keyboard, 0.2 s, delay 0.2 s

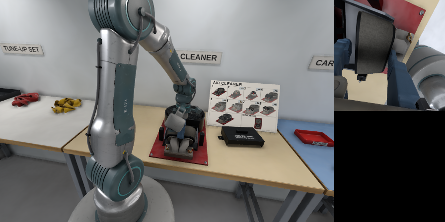R 78 442 617, -1 100 -5, -18 -5 -98, 83. Base. Camera 536, 1 45 89, 100 -2 0

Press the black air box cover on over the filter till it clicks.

> r24 s1 i1 x7
